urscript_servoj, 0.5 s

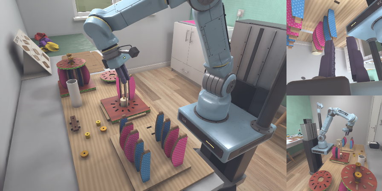R joints -12 24 -35 95 -11 106 -16, 485 -61 258, -27 28 -92, -72 -69 0, 17. Torso joints 447. Base. Camera 677 475 540, -38 -76 -53, -89 45 0
servoj([-0.2008, 0.4260, -0.6072, 1.6548, -0.1958, 1.8445, -0.2815])
rq_move(193)
set_torso([0.447])
set_base([0.000, 0.000, 0.0000])

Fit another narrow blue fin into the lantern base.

servoj([-0.2807, 0.5720, -0.4015, 1.5479, -0.3465, 1.7732, -0.6280])
